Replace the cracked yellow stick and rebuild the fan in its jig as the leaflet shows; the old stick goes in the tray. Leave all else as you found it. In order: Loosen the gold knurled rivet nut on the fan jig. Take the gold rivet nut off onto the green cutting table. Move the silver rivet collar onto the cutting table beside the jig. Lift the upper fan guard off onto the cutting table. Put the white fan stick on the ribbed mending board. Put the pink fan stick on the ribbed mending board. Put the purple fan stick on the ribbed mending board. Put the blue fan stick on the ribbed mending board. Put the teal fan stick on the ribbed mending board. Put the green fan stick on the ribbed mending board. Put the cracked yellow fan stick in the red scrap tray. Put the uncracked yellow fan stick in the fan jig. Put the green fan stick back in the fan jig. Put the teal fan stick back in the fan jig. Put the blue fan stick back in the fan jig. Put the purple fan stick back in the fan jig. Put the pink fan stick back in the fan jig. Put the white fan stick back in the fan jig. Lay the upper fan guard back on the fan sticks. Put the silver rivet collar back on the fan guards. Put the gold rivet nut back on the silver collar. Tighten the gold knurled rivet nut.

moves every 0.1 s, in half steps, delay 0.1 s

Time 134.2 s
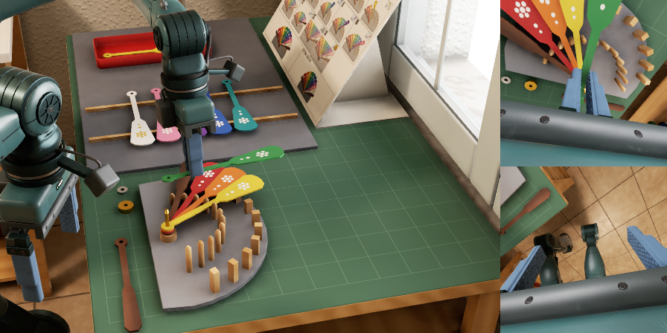C535 R445655420500600501485501401110e406613357 L480675490507599485543483411009e442620566

L496542484
L499534493
L500518500
hold
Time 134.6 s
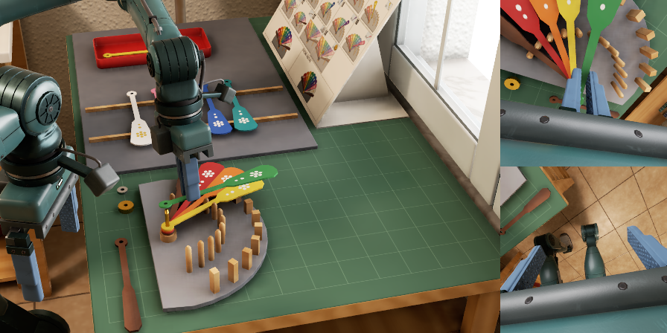C535 R445655420500600501485501401110e406613357 L479683487508598485547483413009e444623564

hold
L500500500
hold
L501506501
L501510501
L501512501
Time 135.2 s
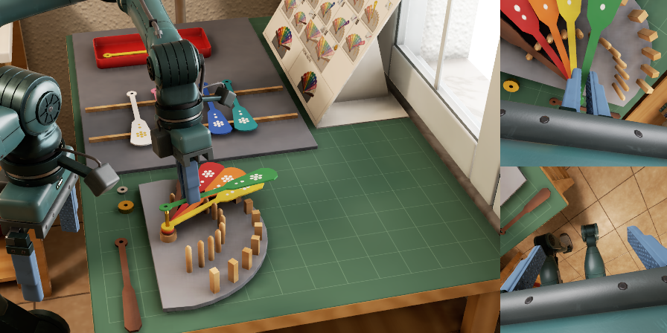C535 R445655420500600501485501401110e406613357 L479684488508598485546483413009e444624564

L500514500
L499514501
L499512501501500501500
L500514503509500506500
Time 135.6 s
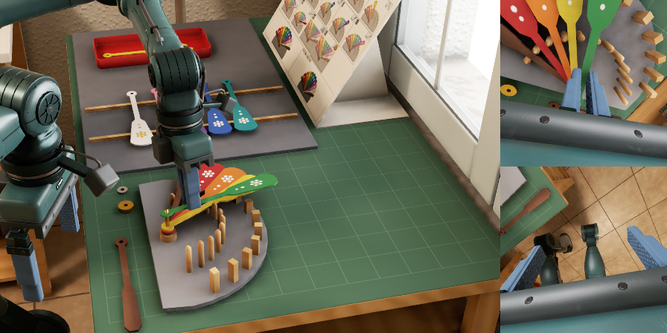C535 R445655420500600501485501401110e406613357 L479687488508598484547482413009e444625564

L501518501516500507500
L501520501518500507500
L500518500517500508500
L500516500513500507500
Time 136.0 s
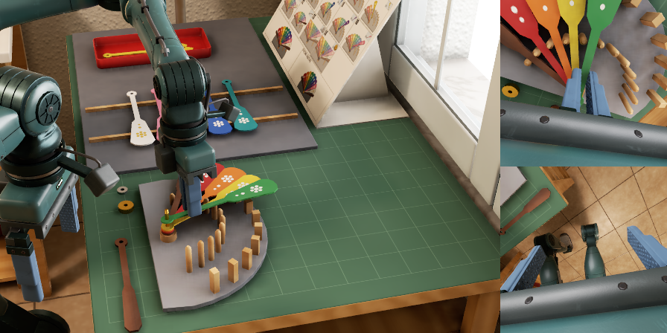C535 R445655420500600501485501401110e406613357 L479690488503600495548494412009e447625557

L500512500507500504500
hold
hold
L500502500500500500513
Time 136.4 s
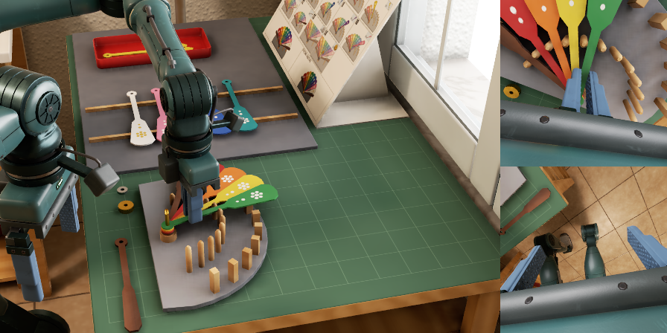C535 R445655420500600501485501401110e406613357 L479692487500600500547500412009e448626555

hold
L500500500
hold
L501498501
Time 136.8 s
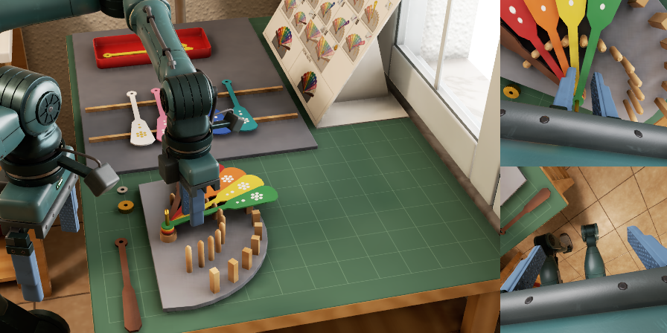C535 R445655420500600501485501401110e406613357 L479693488500600500547500412022e448626555

L501484501e500484497
L500466500
L500440500
L501422504500502500500
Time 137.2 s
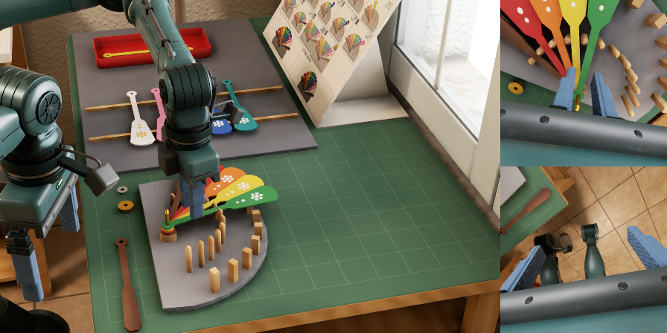C535 R445655420500600501485501401110e406613357 L479685488500600499547500412022e447622556

L503430517500508500500
L503454531500516500500
L506478551501524501500
L507498564501532501500
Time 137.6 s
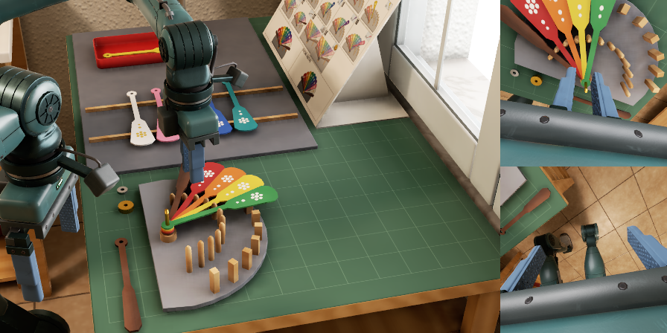C535 R445655420500600501485501401110e406613357 L480674493500600499539499408022e445618559

L509506571500536500500e473506552
L509508573500536500500e471506552
L509506576501536501500e472504545
L509506576501538501500
